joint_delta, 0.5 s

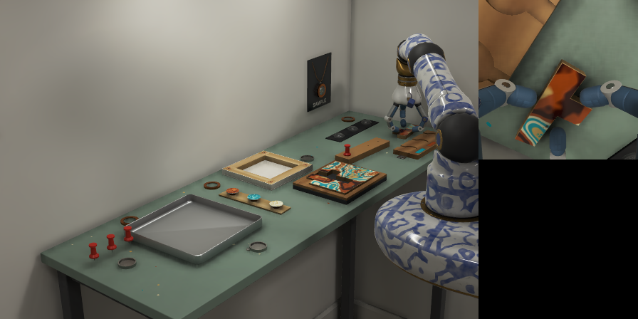R joints 54 68 -15 39 15 75 -63, 391 -553 15, 0 1 -100, 100 -2 0, 48, tips 0 -32 132, 28 16 133, -28 15 133. Torso joints 512. Base. Camera -371 1573 804, 51 -78 -37, -84 -53 -3

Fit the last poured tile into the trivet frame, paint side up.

R500504501504500492499494t500505500i495497499m505498499 B500500500
